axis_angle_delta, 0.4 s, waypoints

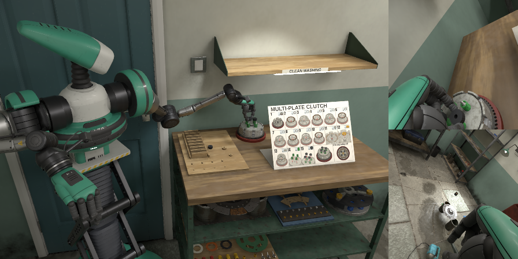R 485 -202 278, 13 2 -99, 97 21 13, 5, tips 15 32 125, 16 61 126, 7 43 74, -10 40 66, -21 39 59. L 162 818 138, 6 18 -98, -5 -98 -19, 9, tips 14 -30 124, 15 -64 125, 7 -45 62, -10 -43 56, -22 -41 51. Base. Camera 1076 -389 801, -67 59 -44, 66 75 0

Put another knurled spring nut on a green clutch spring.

right gripper: 0.5; thumb: 0.0 0.0 0.0; index: 0.1 0.0 0.0; middle: 0.0 0.0 0.0; ring: 0.0 0.0 0.0; little: 0.0 0.0 0.0
left position: -1.6 1.7 -0.3; rotation: -0.28 0.00 0.96 30.7; gripper: 0.0; thumb: 0.0 -1.3 -0.4; index: 0.2 1.3 -0.4; middle: 0.0 0.0 0.0; ring: 0.0 0.1 0.0; little: 0.0 0.0 0.0
base: 0.0 0.0 0.0
